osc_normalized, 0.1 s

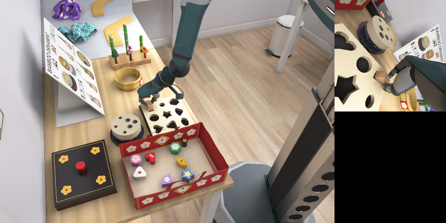R 601 -106 44, 8 -33 -94, 97 24 0, 7, tips 15 31 124, 16 62 125, 7 44 64. Base. Camera 479 674 780, 4 -70 -71, -100 -6 0

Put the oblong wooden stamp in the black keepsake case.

[-0.001, 0.002, 0.019, 0.000, 0.000, 0.000, 1.00, 0.000, 0.000, 0.000, 0.000, 0.000, 0.000, 0.000, 0.000, 0.000, 0.000, 0.000, 0.000]
